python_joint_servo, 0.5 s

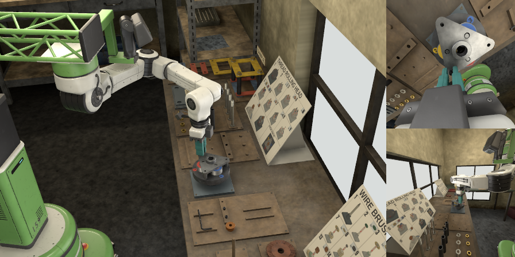R joints -78 81 97 114 -79 -87 -26, 690 130 923, 0 0 -100, -20 -98 0, 13. Torso joints 428. Base. Camera 944 -1156 1962, -17 80 -58, 98 18 -5
arm.servo_j([-1.356, 1.420, 1.689, 1.988, -1.387, -1.525, -0.448])
arm.gripper.move(0.013)
torso.move(0.428)
base.move(0.000, 0.000, 0.000)

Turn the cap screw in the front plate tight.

arm.servo_j([-1.344, 1.405, 1.677, 1.943, -1.380, -1.533, -0.532])
